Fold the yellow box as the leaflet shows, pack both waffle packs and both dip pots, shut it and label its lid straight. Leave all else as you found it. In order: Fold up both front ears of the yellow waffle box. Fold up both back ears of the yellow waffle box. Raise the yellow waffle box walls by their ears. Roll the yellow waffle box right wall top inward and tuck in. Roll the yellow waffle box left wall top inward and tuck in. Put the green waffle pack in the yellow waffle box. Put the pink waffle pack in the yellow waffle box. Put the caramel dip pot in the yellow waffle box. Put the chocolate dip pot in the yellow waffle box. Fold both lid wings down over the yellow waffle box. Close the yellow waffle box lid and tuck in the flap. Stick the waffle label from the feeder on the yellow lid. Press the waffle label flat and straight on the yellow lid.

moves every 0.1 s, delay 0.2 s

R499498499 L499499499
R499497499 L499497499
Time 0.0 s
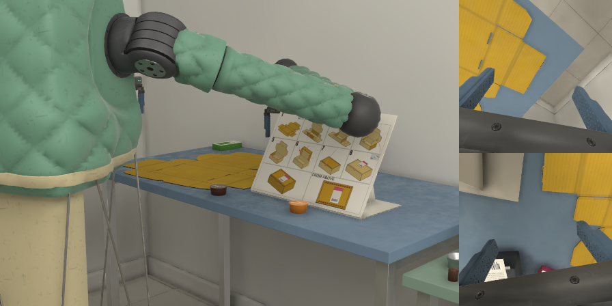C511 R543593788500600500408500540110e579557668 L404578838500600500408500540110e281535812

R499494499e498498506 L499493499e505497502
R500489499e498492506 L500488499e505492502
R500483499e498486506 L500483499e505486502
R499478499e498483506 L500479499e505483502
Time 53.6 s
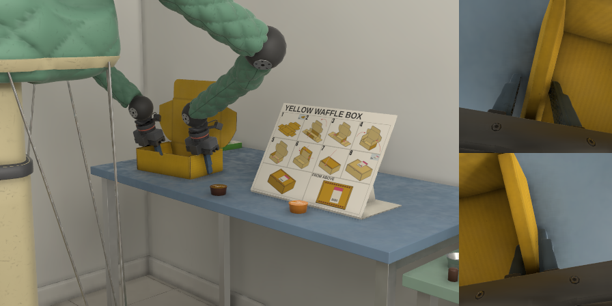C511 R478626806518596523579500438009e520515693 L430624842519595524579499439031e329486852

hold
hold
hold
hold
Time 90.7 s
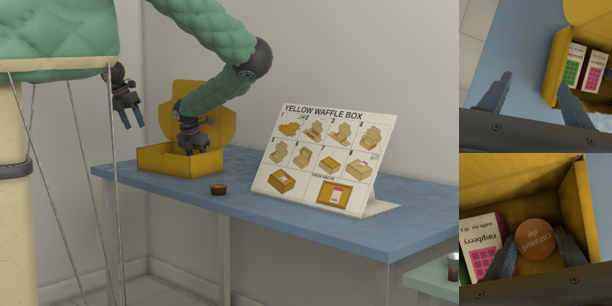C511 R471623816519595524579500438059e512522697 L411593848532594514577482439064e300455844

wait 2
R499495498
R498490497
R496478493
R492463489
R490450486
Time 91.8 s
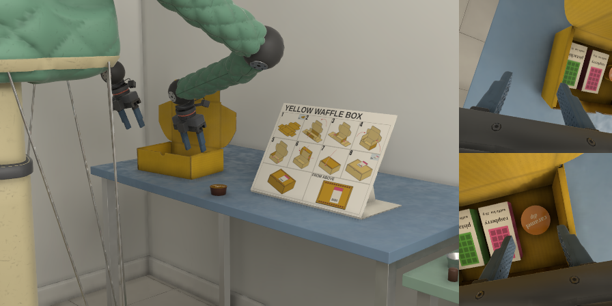C511 R467604811520595525579500438060e520513694 L411593848532594514577482439064e300455844

R519492434
R523498428
R523502428
R523505427e526493443
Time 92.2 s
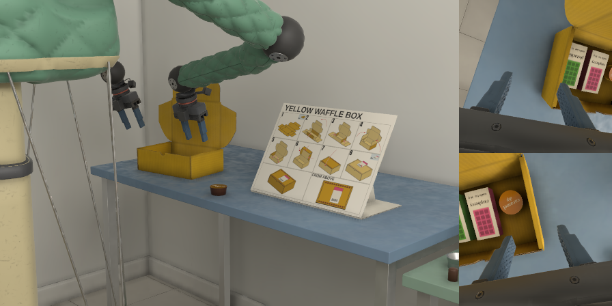C511 R471595791520595525579500438060e533509679 L411593848532594514577482439064e300455844

R522506430
R523510432
R522514437
R517519448
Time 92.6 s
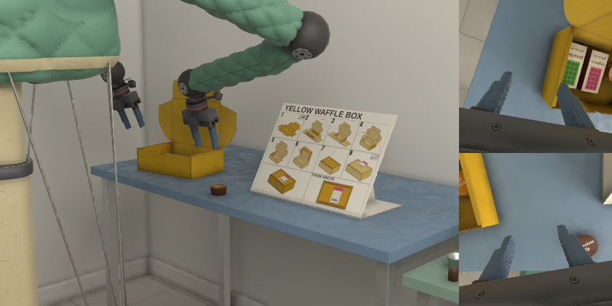C511 R481596762520595525579500438060e545506654 L411592848532594514577482439064e300455844

R512522464
R506520480
R502510492
R499502498
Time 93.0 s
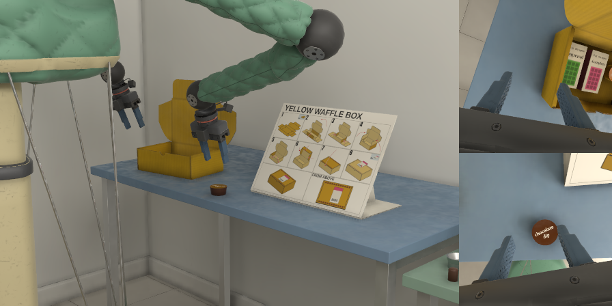C511 R488604741519595525579500438060e549506634 L410592848532594514577482439064e300455844

hold
hold
R500498498
R500499498500500500507
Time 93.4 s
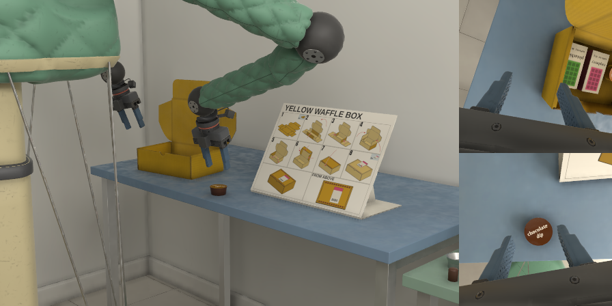C511 R489607739520595524579500438060e548507632 L411593848532594514577482439064e300455844

R500503498
R500510499
R500519499
R500525498500501501500
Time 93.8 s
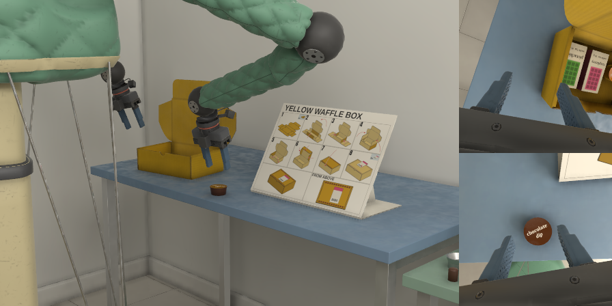C511 R489607739519595524579500438060e548508632 L411592848532594514577482439064e300455844

R500526498
R500523498500500500500
R500520499
R500517498
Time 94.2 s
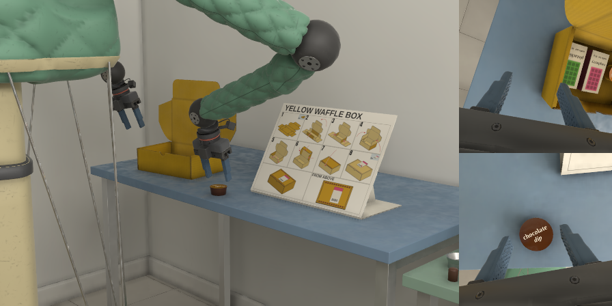C511 R489617739519595524578500437067e546513632 L411593848532594514577482439064e300455844

R499511498
hold
hold
hold
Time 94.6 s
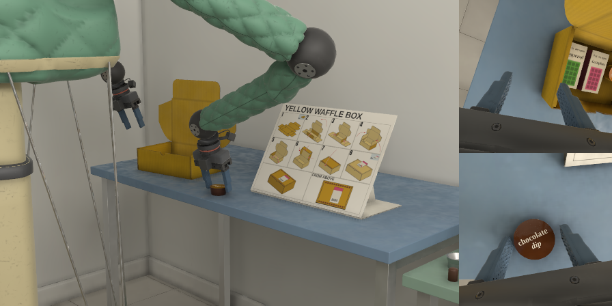C511 R489624739519595524578500438067e544516633 L411593848532594514577482439064e300455844

R500498499500500500497
hold
hold
R500499499500500500497
hold
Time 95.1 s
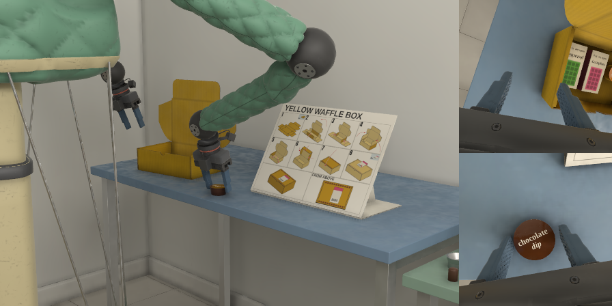C511 R489624739519595524578500438064e544516633 L411593848532594514577482439064e300455844

R500499499500500500497
hold
R499499498500500500497
hold
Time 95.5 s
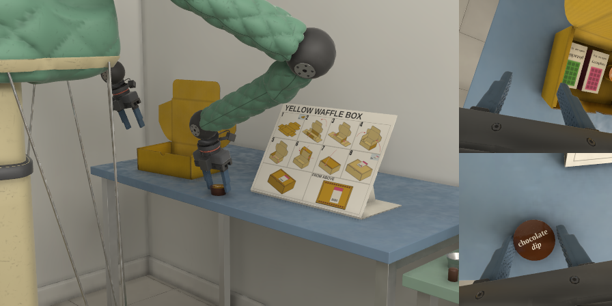C511 R489624739519595524578500438058e544516633 L411593848532594514577482439064e300455844

R499499499500500500497
hold
R500498499500500500497
hold
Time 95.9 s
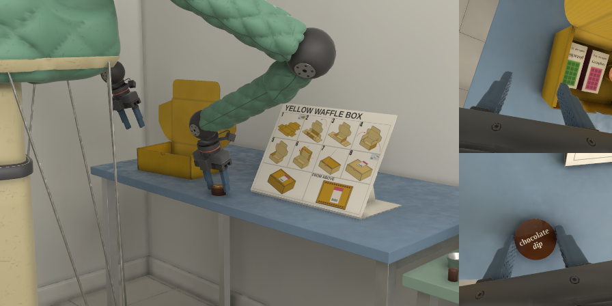C511 R489624739519595523578500438053e544516633 L411593848532594514577482439064e300455844

hold
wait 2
R499495499
R499488499
R498475503
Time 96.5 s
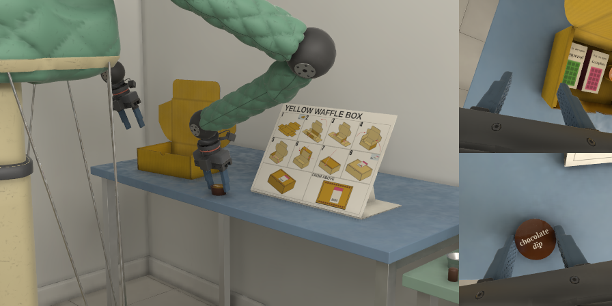C511 R489624739519595523578500438052e544516633 L411593848532594514577482439064e300455844

R496463509
R489457526
R482460542
R475466556
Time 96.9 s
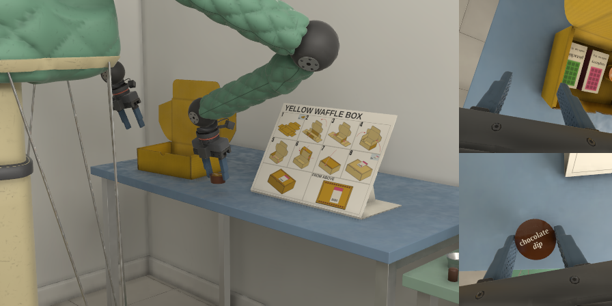C511 R488613741519595523578500438052e546512634 L411593848532594514577482439064e300455844

R473471562
R472476565
R473479564
R473483563501500499500
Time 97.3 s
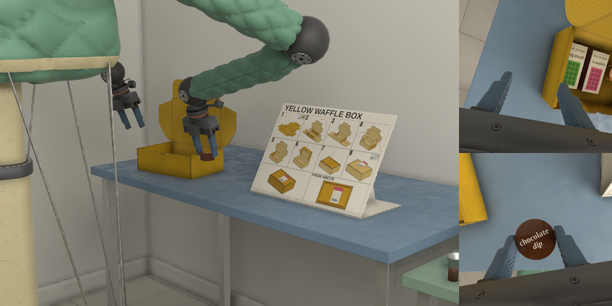C511 R478600765519595523578500438052e543509654 L411593848532594514577482439064e300455844

R473487562
R474494559
R478505550
R486524532
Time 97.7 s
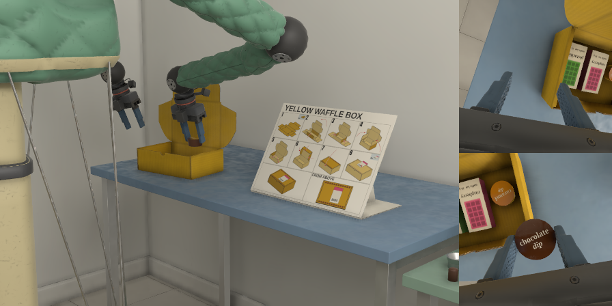C511 R467595791519595523578499438052e533509679 L411593848532594514577482439064e300455844

R493540516
R498551503
R500551499
R500542497
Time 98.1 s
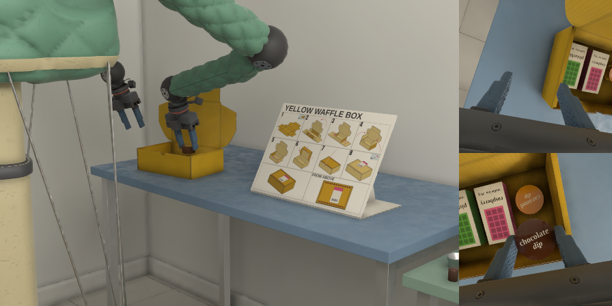C511 R462607804520595523578499438052e522515691 L411593848532594514577482439064e300455844

R500529498
R500515499
hold
R499499498
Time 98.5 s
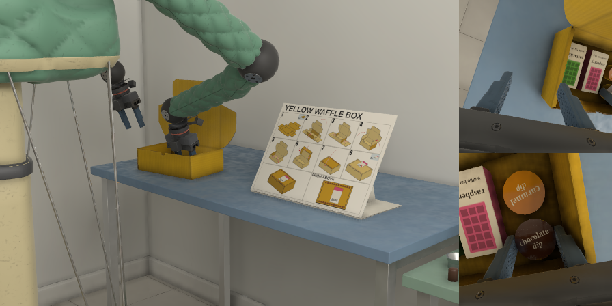C511 R462623804520595524578499438052e516523691 L411592848532594514577482439064e300455844

hold
hold
hold
R500498499500500500508
hold
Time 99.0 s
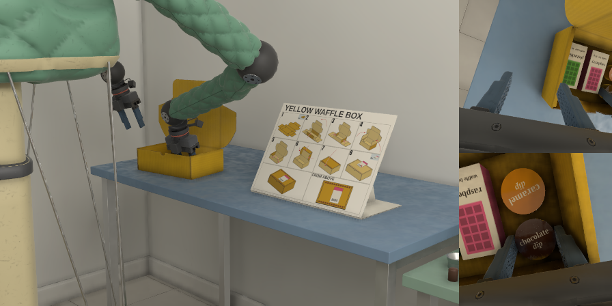C511 R462623804520595524578499438052e515524691 L411593848532594514577482439064e300455844

hold
hold
R499495498
R498489496
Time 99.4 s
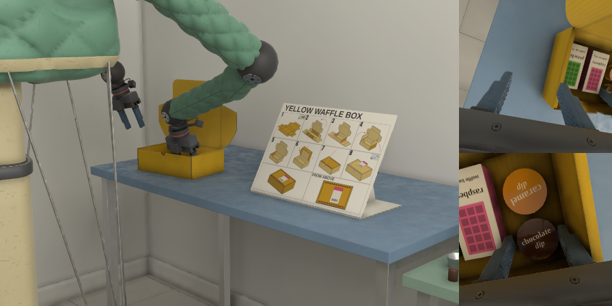C511 R462623804520595524578499438060e515524691 L411593848532594514577482439064e300455844

R495477493
R492462489
R489449487
R489441485e517474501
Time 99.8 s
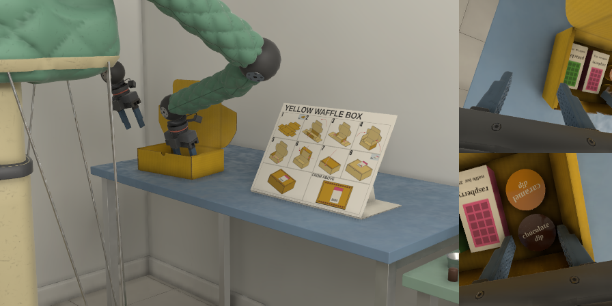C511 R461617802519595524578499438060e517522691 L411593848532594514577482439064e300455844

R490444488
R496453495
R500469499
R501486500
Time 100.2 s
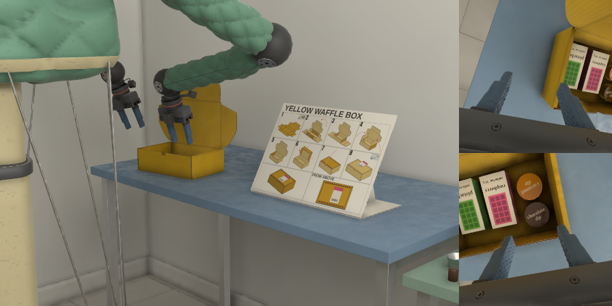C511 R457595797520595524578500438060e524513690 L411593848532594514577482439064e300455844

hold
hold
hold
B501500503
B503502513
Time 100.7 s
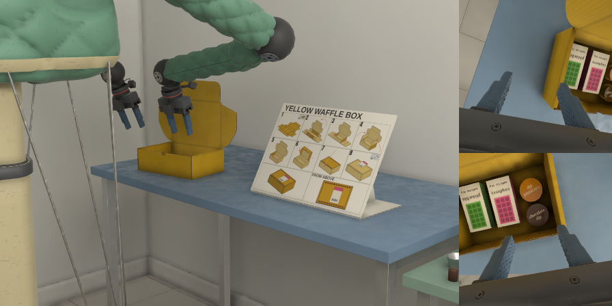C511 R457590798519595524578499438060e526509690 L411593848532594514577482439064e300455844

B506503528
B509505543
B511507556
B513509565
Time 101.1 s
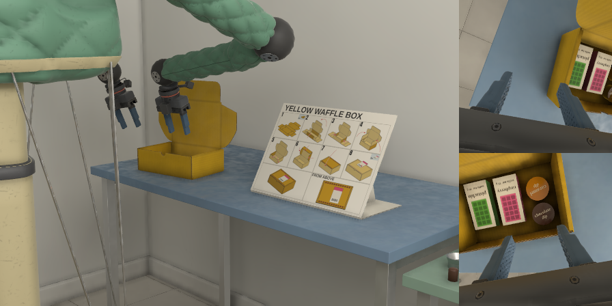C511 R453590801519595524581500441060e526509697 L405592849532594515579483442064e294455842

R499498499 B514509572
B516510578
B515510576
B515510574
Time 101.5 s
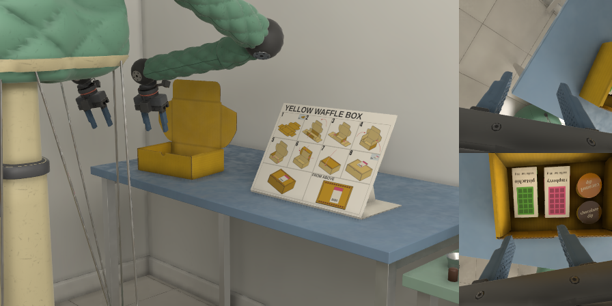C511 R430590818514595527590499456060e520509728 L374593857528594520589482457064e267455829

B513508567
B512507558
B509506547
B507504533
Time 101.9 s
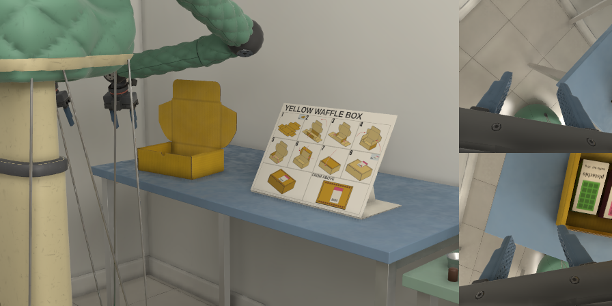C511 R401590831508595529597499476060e508509761 L338593857524594526595482476064e239455808

B503502516
hold
hold
hold
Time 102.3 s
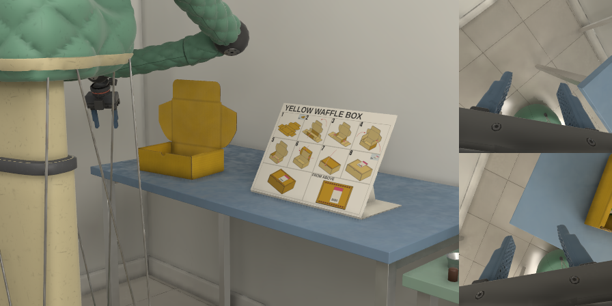C511 R386590835505595530599499485060e500509776 L320593855521594528597482486064e227455796

hold
hold
R504497499499501500497 L504498500500500500497
R511494498499503500500 L511496500
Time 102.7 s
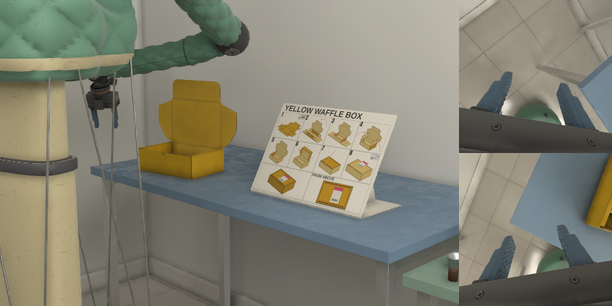C511 R386590835505595530599499485060e499509776 L321592855521594528597482486064e227455796

R525488497497509501500 L526493502497497501500
R538482495493515502500 L541489505494494502500
R550476494489522503500 L556486508488489503497
R556472493487528504500 L565484509483486503500
